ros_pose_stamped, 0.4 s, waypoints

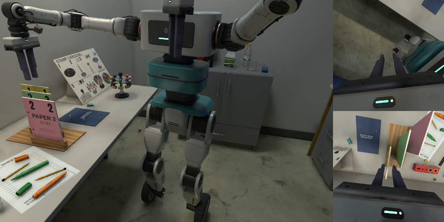R 416 -541 1026, 1 0 -100, 98 20 1, 28. L 306 94 1176, 0 -1 -100, -67 -74 0, 32. Base. Camera 968 380 1313, -81 -38 -44, -44 90 2
right_pose: {position: {x: 0.4155, y: -0.5414, z: 1.0256}, orientation: {x: 0.634, y: 0.774, z: 0.003, w: 0.001}}
right_gripper: {position: 0.0276}
left_pose: {position: {x: 0.3058, y: 0.0944, z: 1.1756}, orientation: {x: 0.933, y: -0.359, z: 0.002, w: 0.003}}
left_gripper: {position: 0.0315}
base: {forward: 0.0000, left: 0.0000, turn_left: 0.000}

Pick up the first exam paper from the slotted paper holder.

right_pose: {position: {x: 0.4143, y: -0.5407, z: 0.9637}, orientation: {x: 0.634, y: 0.774, z: 0.003, w: 0.001}}
base: {forward: -0.0002, left: 0.0000, turn_left: 0.000}
